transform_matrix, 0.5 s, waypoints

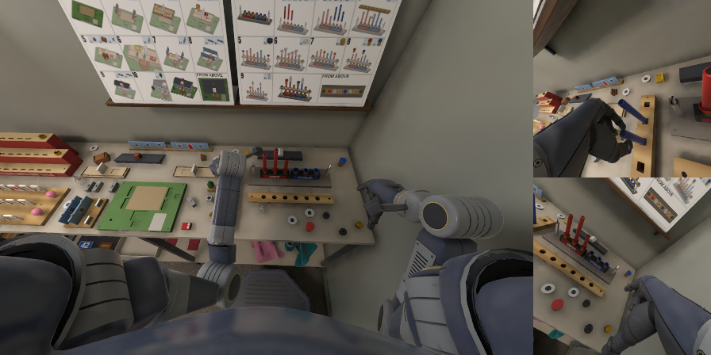R 330 -273 231, 0 0 -100, 100 0 0, 72, tips 15 -12 123, 15 106 124, 6 43 74, -10 40 67, -22 39 60. L 496 162 117, 0 0 -100, -80 -60 0, 11, tips 15 -28 125, 15 -65 126, 7 -44 74, -10 -41 66, -21 -39 60. Base. Camera 103 2 700, 56 2 -83, 3 -100 0
right matrix: 0.001 1.000 -0.002 0.330 1.000 -0.001 0.001 -0.273 0.001 -0.002 -1.000 0.231; gripper: 0.072; thumb: 0.015 -0.012 0.123; index: 0.015 0.106 0.124; middle: 0.006 0.043 0.074; ring: -0.010 0.040 0.067; little: -0.022 0.039 0.060
left matrix: 0.604 -0.797 0.001 0.496 -0.797 -0.604 -0.002 0.162 0.002 0.000 -1.000 0.117; gripper: 0.011; thumb: 0.015 -0.028 0.125; index: 0.015 -0.065 0.126; middle: 0.007 -0.044 0.074; ring: -0.010 -0.041 0.066; little: -0.021 -0.039 0.060
base: 0.000 0.000 0.000

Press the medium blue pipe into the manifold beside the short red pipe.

right matrix: 0.001 1.000 -0.002 0.330 1.000 -0.001 0.002 -0.274 0.002 -0.002 -1.000 0.231; gripper: 0.071; index: 0.016 0.106 0.124; ring: -0.010 0.040 0.066; little: -0.021 0.039 0.060
left matrix: 0.604 -0.797 0.002 0.496 -0.797 -0.604 -0.002 0.162 0.003 0.000 -1.000 0.112; gripper: 0.000; thumb: 0.015 -0.038 0.123; index: 0.017 -0.053 0.124; middle: 0.007 -0.044 0.073; ring: -0.010 -0.041 0.065; little: -0.021 -0.039 0.059
